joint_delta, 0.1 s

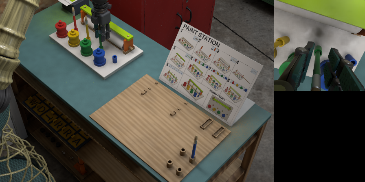R joints 136 -13 16 98 -4 -37 19, 736 30 128, -1 0 -100, 7 -100 0, 30. Torso joints 618. Base. Camera -153 -1259 1407, 44 51 -73, 76 -65 0

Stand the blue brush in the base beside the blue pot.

R521505505502502482499500 B500500500
